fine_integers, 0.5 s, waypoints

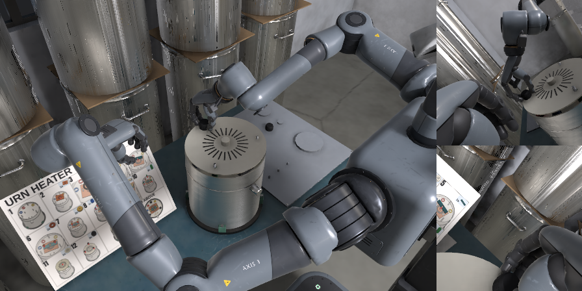R 572 112 284, -1 -1 -100, 99 11 -1, 28, tips 17 24 124, 26 69 125, 6 68 124, -14 43 56. L 523 367 373, 10 -33 -94, -26 90 -35, 20, tips 17 -29 123, 25 -65 125, 6 -65 124, -14 -66 121. Base. Camera -51 625 991, 52 -48 -70, -67 -74 0
57158,11219,28445,-20963,-23386,121,2778,1679,2450,12379,2556,6932,12451,560,6823,12378,-1356,4275,5619,52306,36671,37281,-4326,30119,-5367,1971,1676,-2852,12334,2513,-6491,12488,560,-6455,12440,-1424,-6554,12111,0,0,0

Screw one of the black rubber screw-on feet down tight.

57045,11402,28498,-7562,-30491,34,3413,1682,2144,12380,2552,7142,12450,560,7155,12367,-1355,4175,6075,52307,36707,37269,-4326,30121,-5363,2006,1662,-2769,12380,2470,-6482,12512,560,-6472,12447,-1459,-6545,12115,2,0,4
